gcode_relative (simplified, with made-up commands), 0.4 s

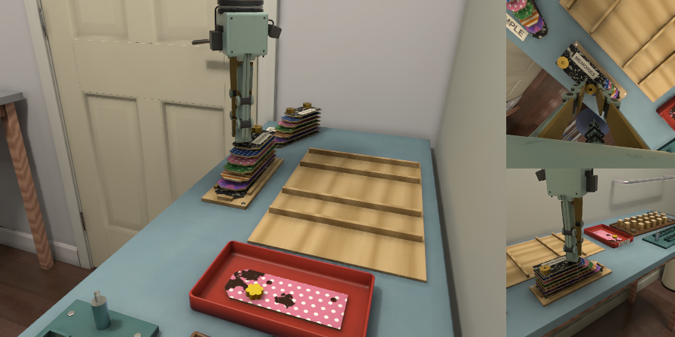R 498 538 1035, 0 0 -100, 59 -81 0, 28. Camera 808 -215 1302, -32 86 -41, 94 35 1

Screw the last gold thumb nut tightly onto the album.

G91 G1 X-0.2 Y0.2 Z-3.0 A0.0 B0.0 C0.0 S22.2
